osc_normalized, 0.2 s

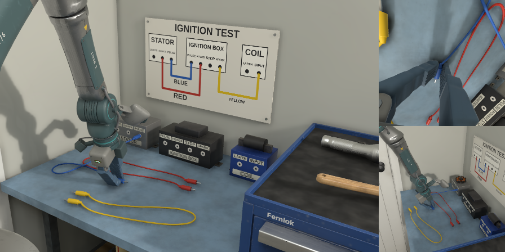R 563 200 811, 32 12 -94, 88 32 34, 9. Base. Camera -113 -529 1351, 76 54 -36, 59 -81 3

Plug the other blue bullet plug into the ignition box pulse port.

[0.000, 0.000, 0.000, 0.000, 0.000, 0.000, 0.84, 0.000, 0.000, 0.000]
